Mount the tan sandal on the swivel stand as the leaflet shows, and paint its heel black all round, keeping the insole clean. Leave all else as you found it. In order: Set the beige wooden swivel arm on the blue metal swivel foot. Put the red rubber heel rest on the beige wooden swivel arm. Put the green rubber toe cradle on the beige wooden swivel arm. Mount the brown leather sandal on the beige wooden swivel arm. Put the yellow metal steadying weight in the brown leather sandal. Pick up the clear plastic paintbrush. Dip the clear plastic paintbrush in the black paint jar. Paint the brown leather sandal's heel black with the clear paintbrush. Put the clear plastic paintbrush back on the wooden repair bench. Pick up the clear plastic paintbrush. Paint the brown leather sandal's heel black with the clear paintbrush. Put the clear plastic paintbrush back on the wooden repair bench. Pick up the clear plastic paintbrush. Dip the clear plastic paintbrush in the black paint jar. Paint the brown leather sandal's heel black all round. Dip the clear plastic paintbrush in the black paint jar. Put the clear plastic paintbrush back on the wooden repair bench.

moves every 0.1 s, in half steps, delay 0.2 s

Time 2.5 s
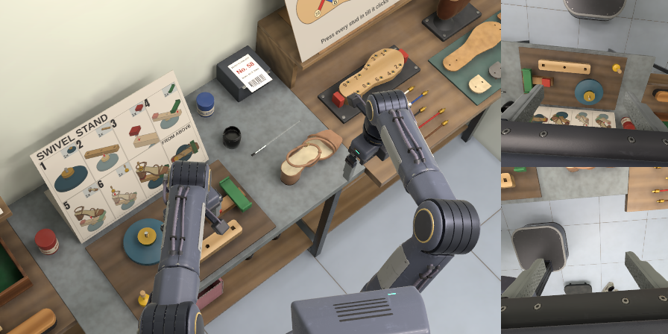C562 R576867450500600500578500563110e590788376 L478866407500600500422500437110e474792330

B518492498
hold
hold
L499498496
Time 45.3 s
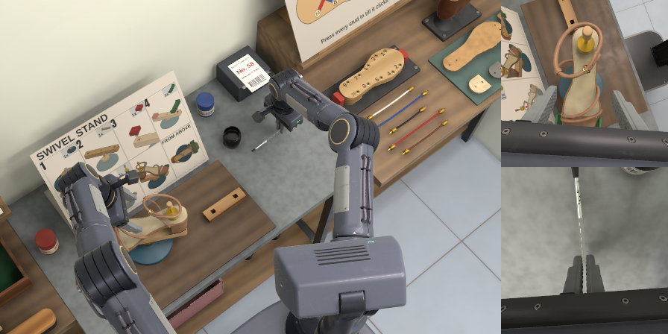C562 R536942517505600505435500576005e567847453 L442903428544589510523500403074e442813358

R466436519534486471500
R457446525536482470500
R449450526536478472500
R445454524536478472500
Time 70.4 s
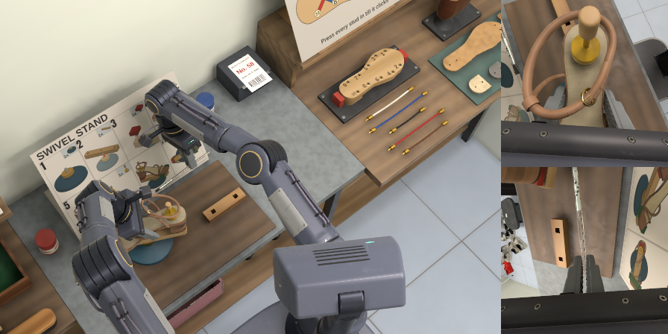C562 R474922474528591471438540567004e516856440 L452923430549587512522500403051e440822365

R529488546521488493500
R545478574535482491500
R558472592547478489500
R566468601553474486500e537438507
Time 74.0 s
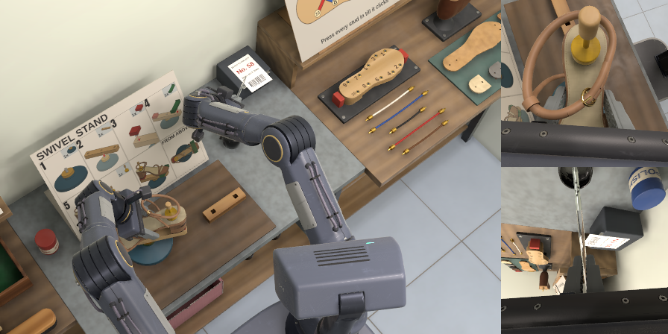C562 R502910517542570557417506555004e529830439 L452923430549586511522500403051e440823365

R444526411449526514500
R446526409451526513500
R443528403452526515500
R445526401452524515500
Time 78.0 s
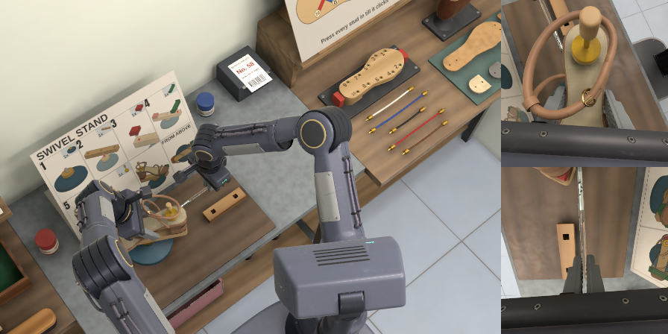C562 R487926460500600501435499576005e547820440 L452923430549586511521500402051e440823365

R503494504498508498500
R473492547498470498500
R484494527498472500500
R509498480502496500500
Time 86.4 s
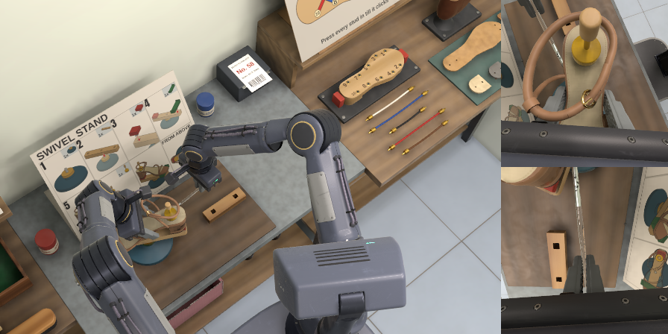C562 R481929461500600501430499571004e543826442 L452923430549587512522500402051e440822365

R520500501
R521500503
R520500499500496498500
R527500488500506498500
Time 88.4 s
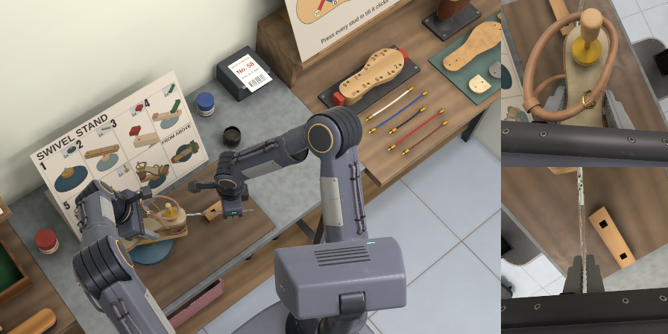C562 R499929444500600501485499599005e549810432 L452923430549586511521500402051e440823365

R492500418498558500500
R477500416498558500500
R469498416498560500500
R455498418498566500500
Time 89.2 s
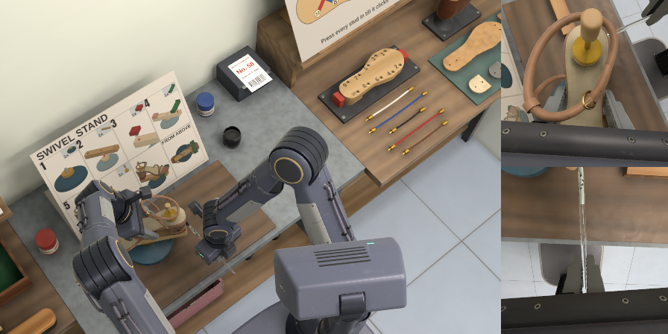C562 R491929411501600500574499567005e529802412 L452923430549587511522500402051e440823365

R505498493498446500500
R483498519500434500500
R478498554500434500500
R491498564500454500500
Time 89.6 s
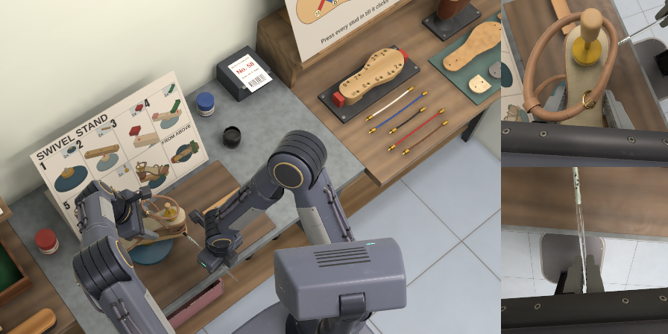C562 R493929407500600499562500578004e530801412 L452923430549587511522500403051e440823365

R510500553500480500500
R513498530
R510498515
R511500506
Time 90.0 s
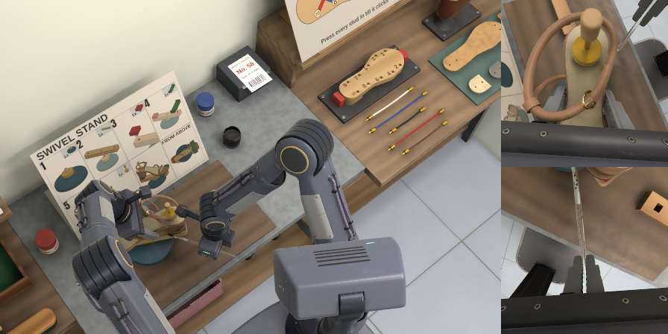C562 R491929418501600499532501595004e535805421 L452923431549587512523500403051e440823365

R515500504
R519500503
R519500503
R517498506
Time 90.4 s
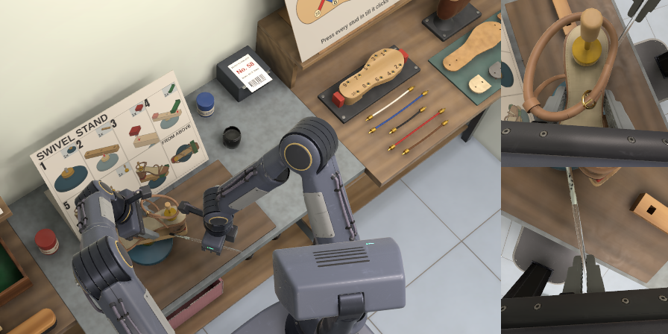C562 R492929420500600499530501595005e537805422 L452923431549586512523500403051e440823365

R517500508
R521500521502494500500
R524500541502474500500
R520500564502454502500
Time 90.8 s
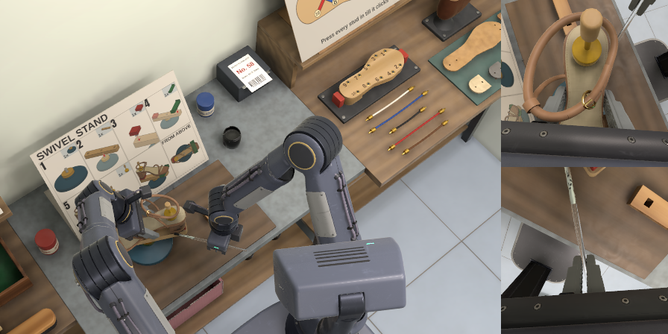C562 R496929420501600499530501595005e538804422 L452923431549587512523500403051e440823365

R515500575502446502500
R509496519502478500500e519508517
R500492445502524500500e485484478
R496492448502534500500e478482473
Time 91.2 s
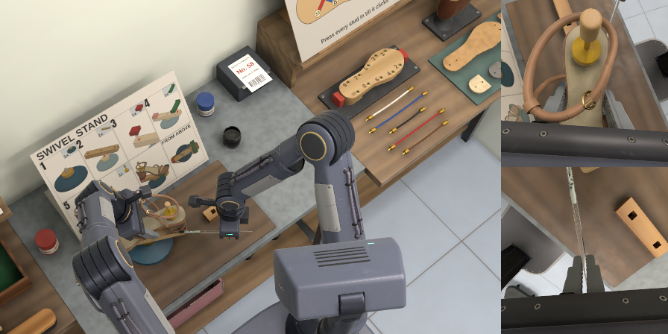C562 R500929432500600500498500600005e546807428 L452923431549587512524500403050e440823365

R498496500
R502500538498492500500
R505500546500478500500
R503498550502468500500
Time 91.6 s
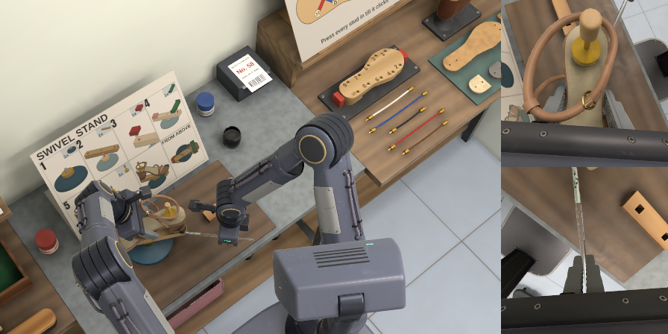C562 R500928426501600500510500600004e544805426 L452923431549586512523501403050e440823365

R503498558502462500500
R498500565500456502500
R490500570500452502500
R482500569502450502500
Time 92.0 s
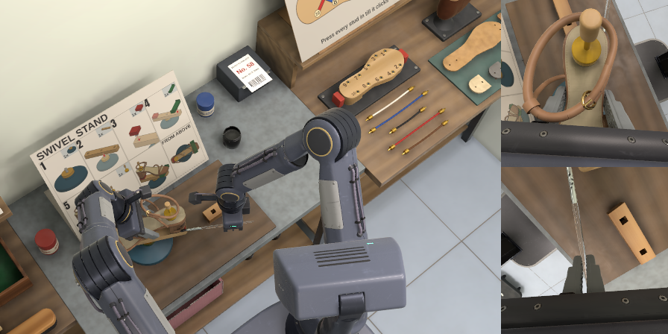C562 R500928436501600500485500599005e549809431 L452923431549587512524500403050e440823365

R474500571502446502500
R464500570502442502500
R455498567502442502500
R443498563502440502500
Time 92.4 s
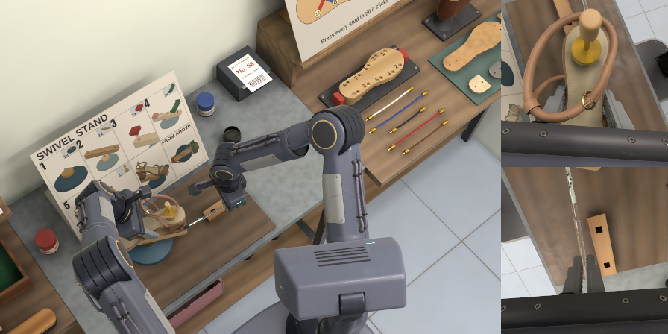C562 R497929450501600500448501585005e552816438 L452923431549587512524500403050e440822365

R434498558500438502500
R424500548500436502500
R419500540501434504500
R454498531502460502500
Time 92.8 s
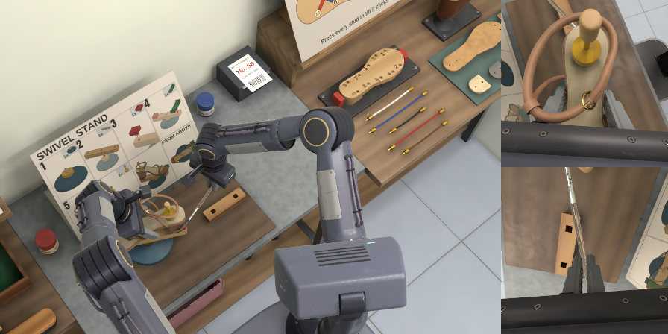C562 R486929464501600500415501552005e548826444 L451923431548587512523500403050e440822365

R506496527500496502500
R541488528494540485500
R549480529482568464500
R517478516480562463500
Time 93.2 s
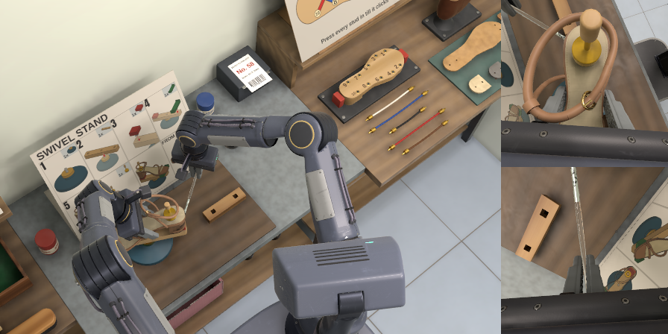C562 R478929471501600500404500526004e543834446 L451923431549587512523500403050e440822365

R484482502482542472500
R467486495485528478500
R461488496485524480500
R467490493487518484500
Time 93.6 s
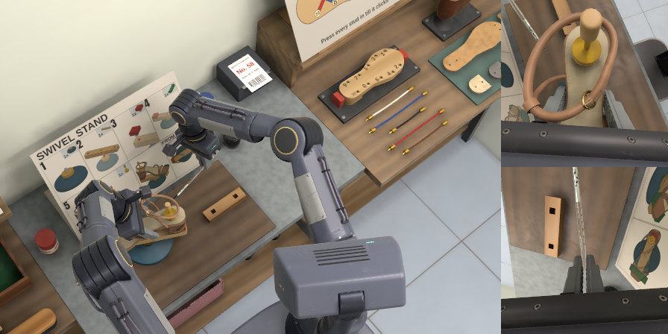C562 R482925476520597484425526561004e533841445 L452923431549587512522500403050e440822365

R481492493490512489500
R495496495
hold
hold
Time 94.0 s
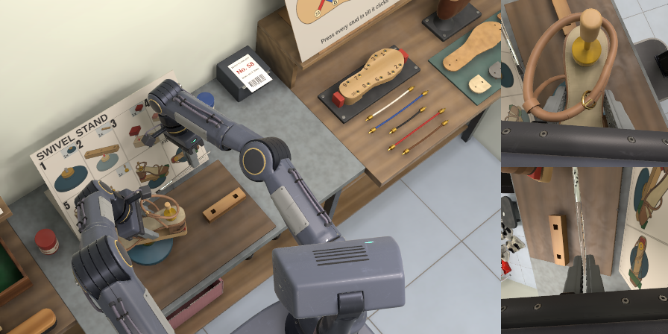C562 R475923475528592471438540567004e517855441 L452923431549586512522500403050e440822365

hold
R515492520510496497500
R529484546521490493500
R545474574535482491500
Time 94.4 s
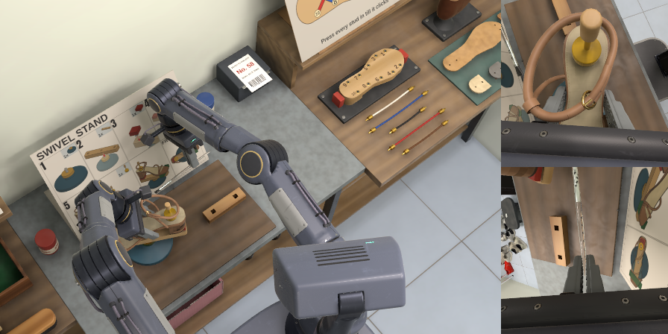C562 R475923475528591471438540567004e517856441 L452923431549587512522501403050e440822365

R557468595547476489500
R564464604553474486500e535438505
R562464600552474484500e535446501
R558466592553472486500
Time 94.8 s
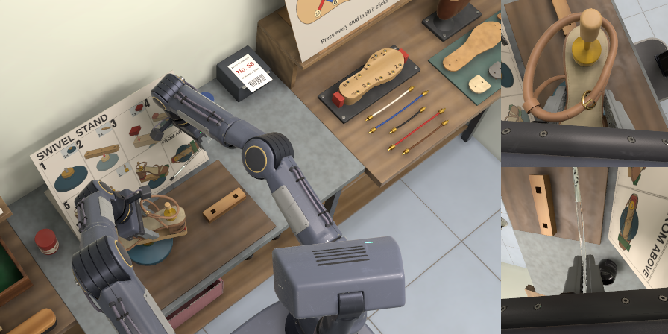C562 R484918490536593496432529568004e520848441 L452923431549586512522500403050e440822365

R557466586553472486500
R561466582556472483500
R560470576556472483500
R555480569553474486500
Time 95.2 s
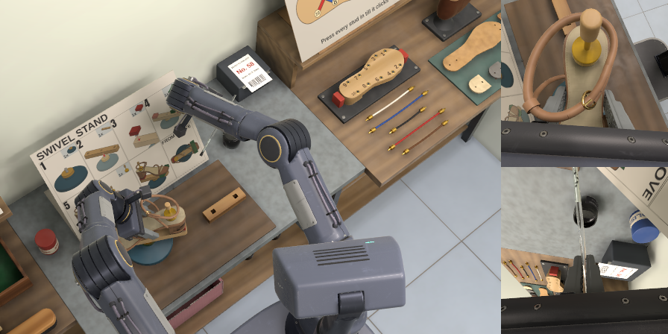C562 R495912508542584533423514562004e528835441 L452923431549587512522500403050e440822365

R547492560545478489500
R526514537527484492500
R506534515514492496500e488532512
R493546495
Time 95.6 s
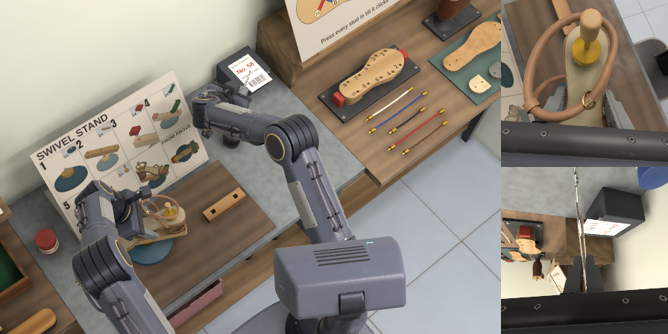C562 R508907526540557572412501548004e530828438 L452923431549587512522500403050e440822365

R489548479
R490540475
R493528479
R496514486
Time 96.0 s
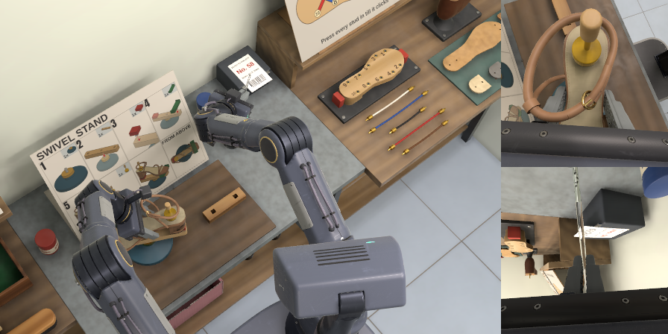C562 R508916526538552577411500545004e527834440 L452923431549587511522500403050e440822365

hold
hold
hold
hold
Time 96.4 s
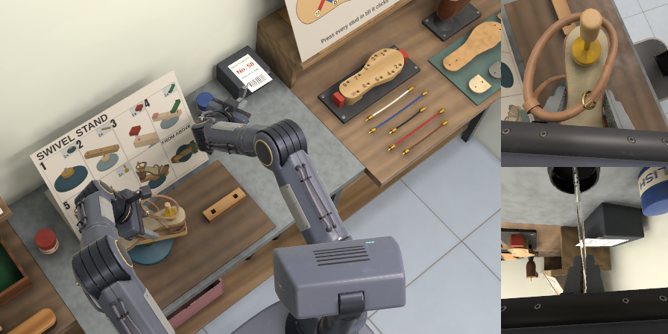C562 R507920524538552577411500545004e525836439 L452923431549587512522500403050e440822365

R500496500
R502490502
R505484507
R510470515
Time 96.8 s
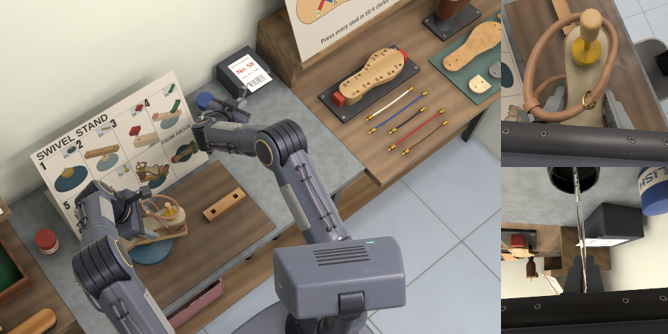C562 R507920524538552577411500545004e525835439 L452923431549587512522500403050e440822365

R511456521
R512450514
R509452503498502500500
R495466481488506504500
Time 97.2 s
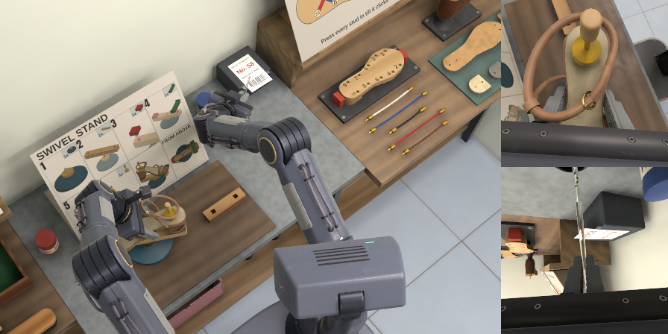C562 R508915527538552577411500545004e528833439 L452923431549587512522500403050e440822365

R478480461477512508500
R464496447465518509500
R455512440457522510500
R451522432453524513500
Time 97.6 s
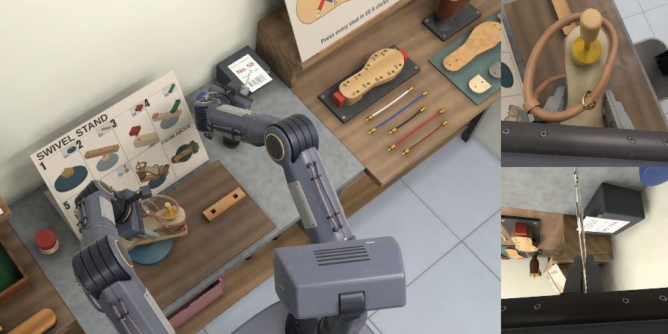C562 R507907524540559570413501549004e530828438 L452923431549587512522500403050e440822365

R451524428452524515500
R449528419450526516500
R446530411449526514500
R446530407451526513500
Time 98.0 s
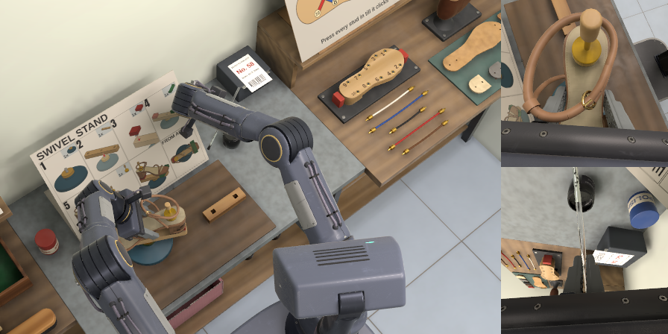C562 R497911511543581540421511561004e527834440 L452923431549586511522500403050e440822365

R445530403451526513500
R447530401453524513500
R449528402455522513500
R463520427467518509500
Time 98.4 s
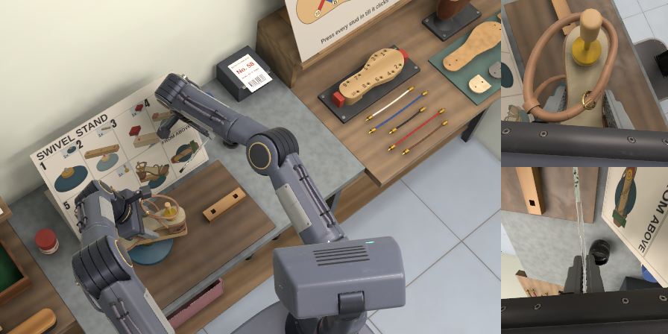C562 R485918492537593500432528568004e521846441 L452923431549586512522500403050e440822365

R478514451479512505500
R492506475490506503500
R498500488
R501498496
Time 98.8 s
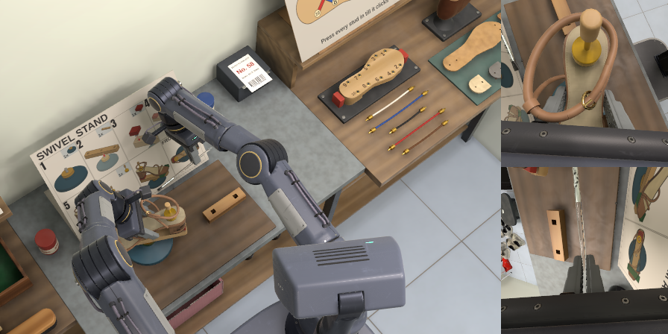C562 R476923476529592472438540568004e517856440 L452923430549586511522500403050e440822365

hold
hold
hold
hold
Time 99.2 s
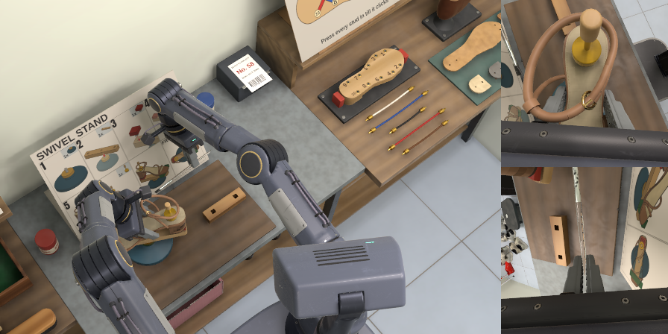C562 R475923475528591471438541568004e517856440 L452923430549586512522500403050e440822365

hold
hold
hold
hold
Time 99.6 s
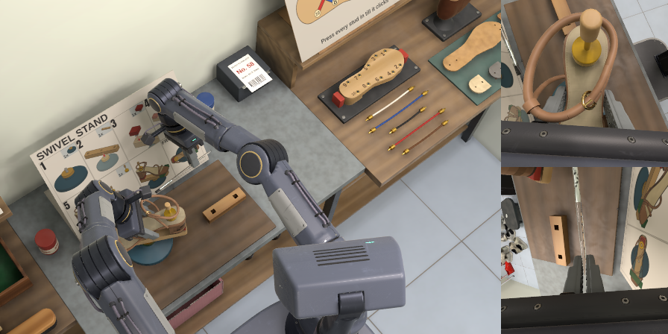C562 R475923475528591471438541568004e517856440 L452923430549586511522500403050e440822365

hold
hold
hold
hold
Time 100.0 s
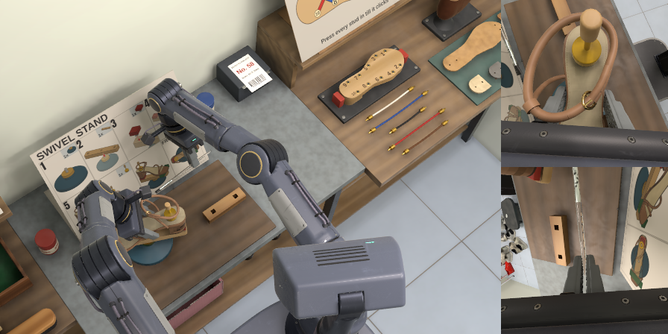C562 R475923475528591471438540568004e517856440 L452923430549586511522500403050e440822365

hold
hold
hold
R504496489507500507500e531466518
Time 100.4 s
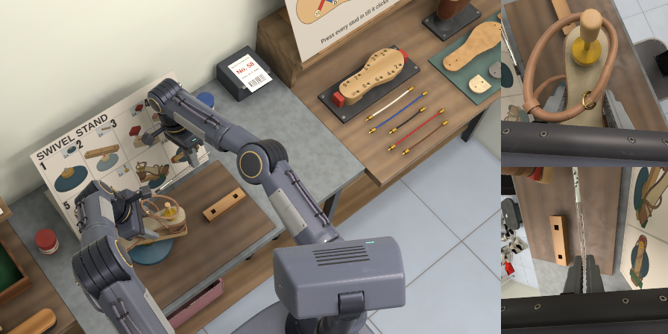C562 R475923475528591471438540568004e517856440 L452923430549586511522500403050e440822365

R507492479514498512500
R510484474517498518500
R510486472517500518500
R510488472515500516500
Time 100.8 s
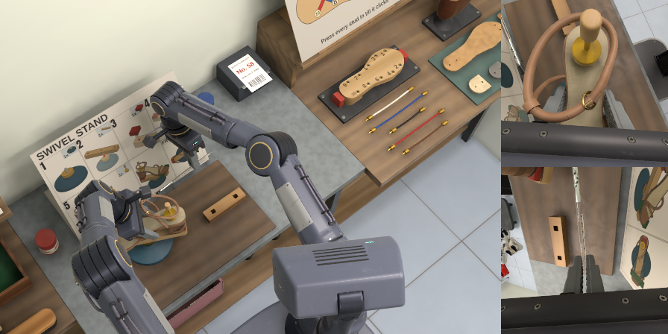C562 R476922474525594475437535569004e524848443 L452923430549586511522500403050e440822365

R508488474515498516500
R510490474519498517500
R510494472523498521500
R513496468519496521500
